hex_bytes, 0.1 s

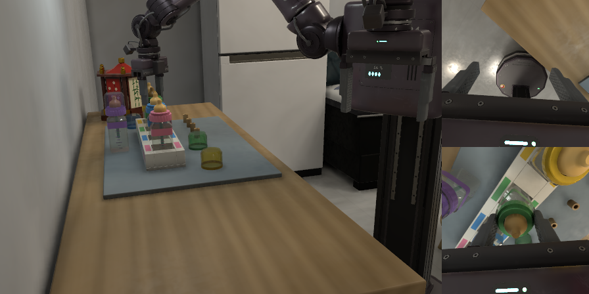R -211 236 1256, 0 100 0, 54 0 84, 55. L 254 154 669, 0 100 0, -77 0 63, 110. Base. Camera 384, -1 30 95, 100 3 0

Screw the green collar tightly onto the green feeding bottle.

8057FB8008018028FF8D8800800800800800800000800800800
